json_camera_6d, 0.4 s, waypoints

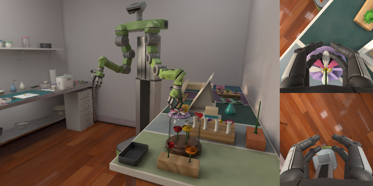R -415 -62 1738, -25 97 -7, -60 -10 79, 31, tips 18 -24 146, 18 23 147, -18 23 147, -18 -23 147. L 253 108 1352, -8 92 38, 93 -7 36, 18, tips 18 17 146, 18 -17 146, -18 -18 146, -18 18 146. Base. Camera 437, 1 -98 -22
{"right": {"position": [-0.415, -0.062, 1.738], "rotation": [-0.759, -0.242, -0.605, -0.600, -0.102, 0.794], "gripper": 0.031, "thumb": [0.018, -0.024, 0.146], "index": [0.018, 0.023, 0.147], "middle": [-0.018, 0.023, 0.147], "ring": [-0.018, -0.023, 0.147]}, "left": {"position": [0.253, 0.108, 1.352], "rotation": [-0.356, -0.383, 0.853, 0.931, -0.070, 0.357], "gripper": 0.018, "thumb": [0.018, 0.017, 0.146], "index": [0.018, -0.017, 0.146], "middle": [-0.018, -0.018, 0.146], "ring": [-0.018, 0.018, 0.146]}, "base": [0.000, 0.000, 0.000]}

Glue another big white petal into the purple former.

{"right": {"position": [-0.415, -0.062, 1.738], "rotation": [-0.759, -0.242, -0.605, -0.600, -0.102, 0.794], "gripper": 0.032, "thumb": [0.018, -0.024, 0.146], "index": [0.018, 0.024, 0.147], "middle": [-0.018, 0.024, 0.147], "ring": [-0.018, -0.024, 0.147]}, "left": {"position": [0.253, 0.108, 1.352], "rotation": [-0.356, -0.382, 0.853, 0.931, -0.070, 0.357], "gripper": 0.027, "thumb": [0.018, 0.021, 0.147], "index": [0.018, -0.022, 0.147], "middle": [-0.018, -0.021, 0.147], "ring": [-0.018, 0.021, 0.147]}, "base": [0.000, 0.000, 0.000]}
